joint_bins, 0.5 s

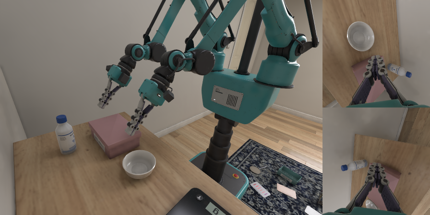R joints 5 51 148 3 52 -95, 746 -232 994, 61 0 -79, -79 1 -61, 0. L joints -18 54 145 -13 53 -68, 746 -7 993, 61 0 -79, 79 0 61, 0. Torso joints 312. Camera 959 349 1269, -62 -66 -43, -75 66 7

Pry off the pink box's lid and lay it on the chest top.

126 146 143 127 128 130 0 127 145 140 128 128 128 0 128
